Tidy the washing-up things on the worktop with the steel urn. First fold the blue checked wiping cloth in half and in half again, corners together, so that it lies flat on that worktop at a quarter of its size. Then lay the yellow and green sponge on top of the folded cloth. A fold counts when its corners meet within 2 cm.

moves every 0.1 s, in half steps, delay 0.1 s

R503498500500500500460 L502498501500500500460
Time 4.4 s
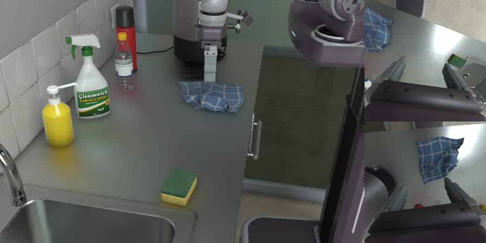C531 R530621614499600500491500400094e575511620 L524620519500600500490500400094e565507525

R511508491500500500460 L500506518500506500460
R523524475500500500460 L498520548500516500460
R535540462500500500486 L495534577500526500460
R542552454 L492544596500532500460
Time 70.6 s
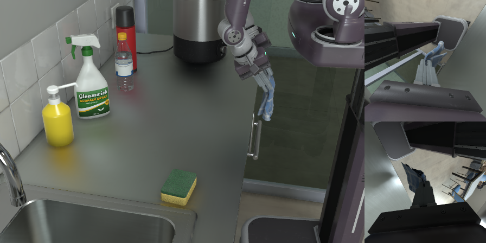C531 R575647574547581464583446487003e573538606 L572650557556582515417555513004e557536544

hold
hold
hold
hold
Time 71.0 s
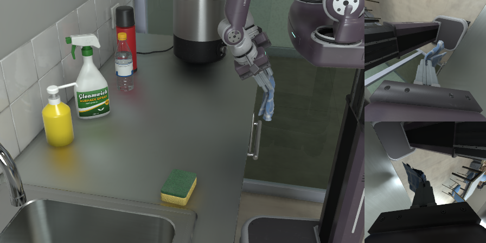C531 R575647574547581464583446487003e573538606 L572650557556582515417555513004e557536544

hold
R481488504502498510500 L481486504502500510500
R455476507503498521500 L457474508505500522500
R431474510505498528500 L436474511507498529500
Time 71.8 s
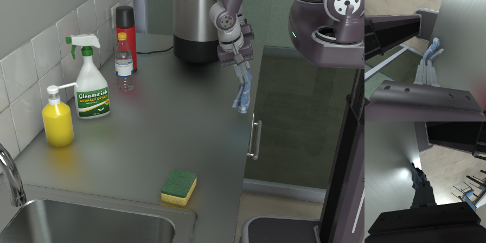C531 R550642577524592470595471487003e573532609 L548644561531593521405529513004e561529542

R389498519505498528500 L392496519505498528500
R391500518505500528500 L392498519504498527500
R391500518504500527500 L394500520504498527500
R391502518504500527500 L394502520504500527500
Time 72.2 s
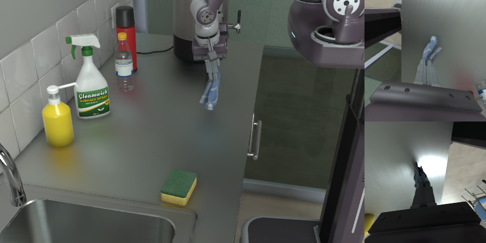C531 R530642581509596473598488488003e569534610 L527644564515596524402512513004e558531542

R391506518505500528500 L392504519504500529500
R391508518504500529500 L392504519504500529500
R395506519504500529500 L395506519504500529500
R402506517504500529500 L402506517504498529500
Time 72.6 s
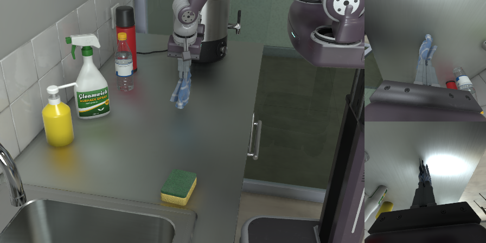C531 R506643584490596475599507488003e562539611 L504645568496596527401493514004e552536543

R412508514504500529500 L413506516504498527500
R424510512504500527500 L427508512504500527500
R438508511503502524500 L440508509503500524500
R461508506501502517500 L461508506503500515500
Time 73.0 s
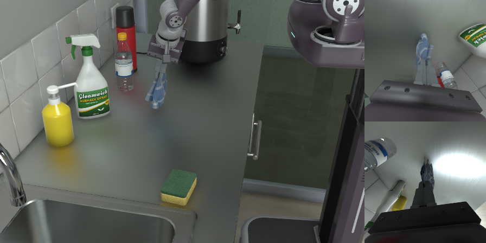C531 R488645587473594477596525488003e557546612 L486647571479593529404474513004e547544544

R483508501501500508500 L485508503501500508500
R515512497 L517512499
R544516495 L544516495
R566524493 L562524492
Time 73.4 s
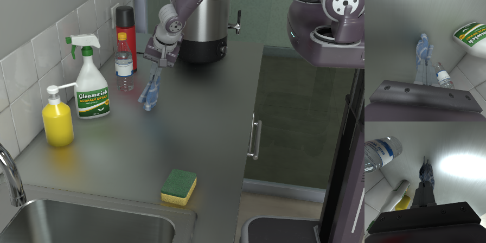C531 R488648587468592478595530488003e557548612 L486650571474592530406469513004e548546544

R579534491 L573534491
R586546489500500494500 L579544491500500494500
R591556488499500489500 L583552489499500489500
R587562490498500487500 L580558489498500487500
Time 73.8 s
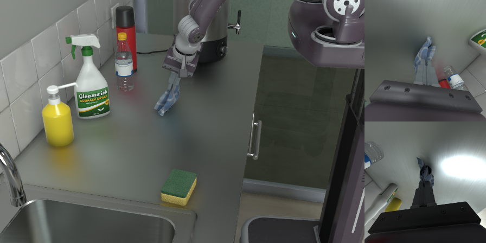C531 R503656585470593478595528488003e562548611 L500658569476593529405471513004e554548543

R579564491498500487500 L574560490498500487500
R566558493499500489500 L565554492499500489500
R555552494499500492500 L552546494499500492500
R541540495498500493500 L539536494500500494500
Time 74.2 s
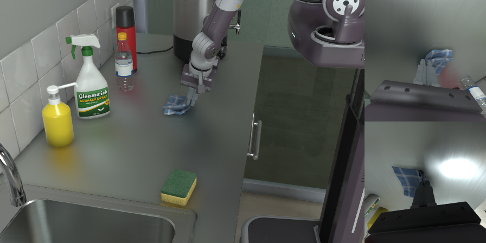C531 R518669583478595477597520488003e567555609 L514670567484595529403480513004e557554543

R528528498 L528528495498500496500
R516514500 L515514497500500497500
R507504501
L502498501
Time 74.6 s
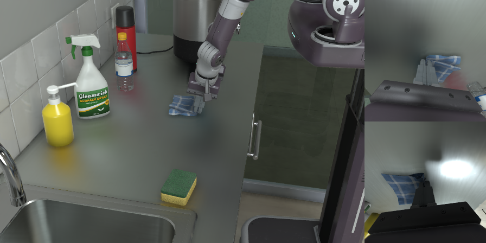C531 R523675583480595476598518487003e569561609 L519675566487595528402483513004e558559543

hold
R503498500501500498527
R513496498e498492499
R522488495500500500516
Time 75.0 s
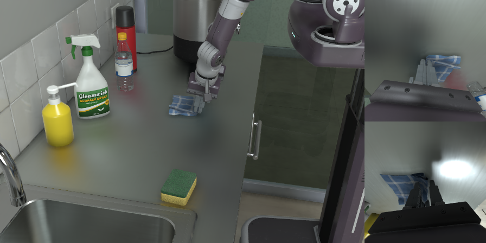C531 R524674583480595477598517488030e569560609 L519675566487595528402483513004e558559543

R527476496
R523466501498500499492
R505464507498502496500
R484468516501506493500
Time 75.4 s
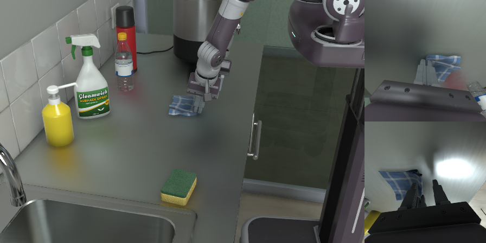C531 R528669582481595476598517487032e572556609 L519675566487595528402483513004e558559543

R460474519501508490500
R444482520500510487500
R435490521500510487500
R432498521500510487500
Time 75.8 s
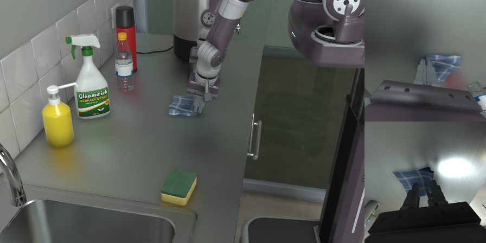C531 R516665587488597478598508480032e561551610 L519675566487595528402483513004e558559543

R438506518499510489500
R444514513501508490500
R461520503501506493500
R477524496500504497500
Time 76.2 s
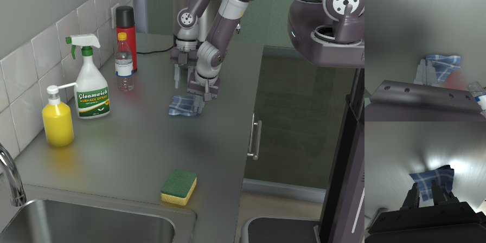C531 R505667590494597478597500475032e553557612 L519675566487595528402483513004e558559543

R491516495
R498504499
hold
hold
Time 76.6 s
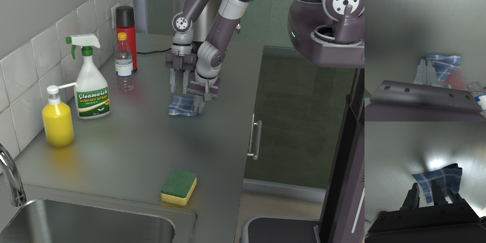C531 R503670589495597478597499474032e551561611 L519675566487595528402483513004e558559543

R503500500
R503510497492500504500
R502522494483498504500
R503526497483496504500
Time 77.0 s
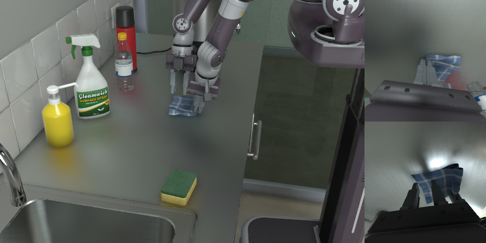C531 R503672588493596473597499475032e551564613 L519675566487595528402483513004e558559543

R501524498488498505500
R501518498
R503510500499500502497
hold
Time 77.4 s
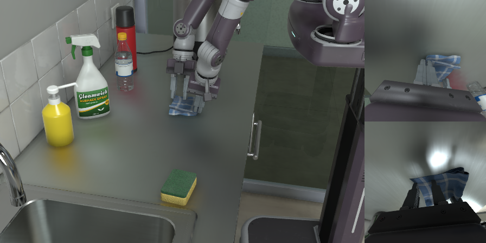C531 R503675588492594467597500476029e551568615 L519675566487595528402483513004e558559543

R503508500500500500500
R503506500
hold
hold
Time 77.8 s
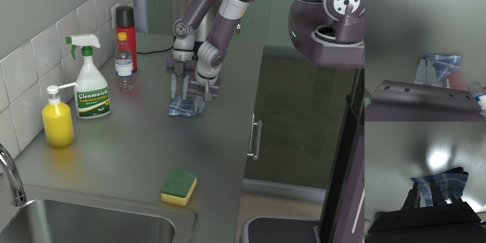C531 R503675588492594467597500476029e551568615 L519675566487595528402483513004e558559543

R504506501498500499500
R506506500498500493500
R508506499498500493492
R513504498
R515504497501500498490
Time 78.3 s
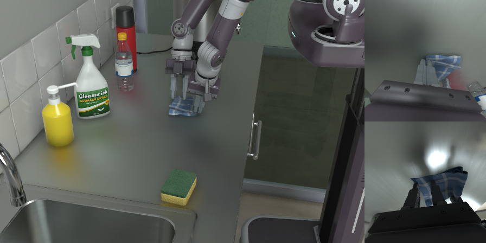C531 R503675588495594466597496476021e551568615 L519675566487595528402483513004e558559543

R517506496
R515504497500500497494
R514504499498500499494
R508504499500500500500
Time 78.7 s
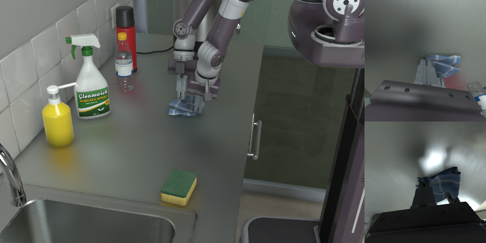C531 R505675587496594466597496476003e551568615 L519675566487595528402483513004e558559543

hold
hold
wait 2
R504494498
R507488498
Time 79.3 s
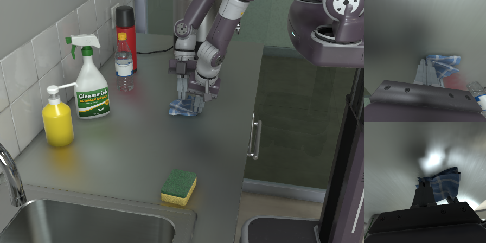C531 R506675587495594466597496476003e552568615 L519675566487595528402483513004e558559543

R509480492
R513474488
R511480491
hold
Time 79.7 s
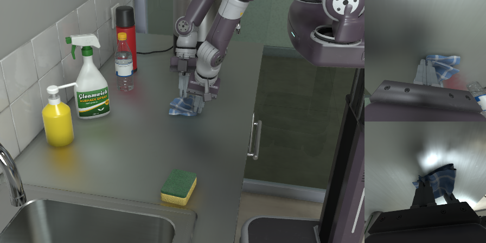C531 R507671585495594466597496476003e553563613 L519675566487595528402483513004e558559543

hold
hold
R492498494504490501500
R483498486510482501500
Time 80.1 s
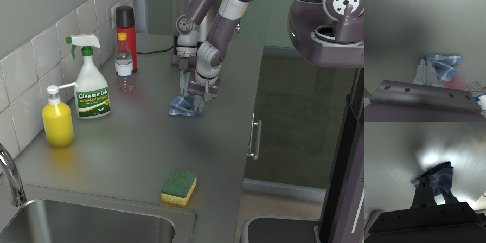C531 R508671585496594466597496476003e553563613 L519675566487595528402483513004e558559543

R477504483513478500500
R477508483512478502500
R488512490506486502500
R498514496
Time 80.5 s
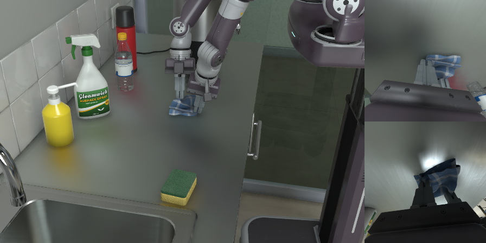C531 R503672582500596473599498490003e550566609 L519675566487595528402483513004e558559543

R507514498
R508512499500500500500
hold
hold
